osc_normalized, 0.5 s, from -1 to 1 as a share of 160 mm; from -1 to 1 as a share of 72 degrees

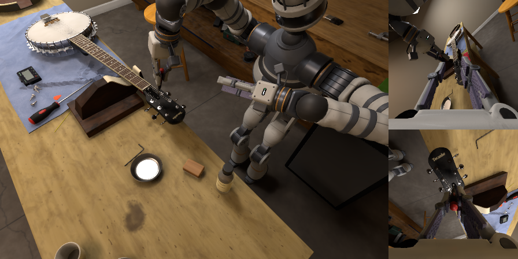R 512 -143 187, 13 -18 -97, 94 -30 18, 13. L 399 31 216, 28 -95 -17, -66 -6 -75, 35. Camera 780 350 670, -37 -45 -81, -77 63 0

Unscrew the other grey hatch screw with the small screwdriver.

[0.000, 0.002, -0.002, 0.042, -0.064, -0.328, 1.00, 0.000, 0.000, 0.000, 0.000, 0.000, 0.000, 0.42]
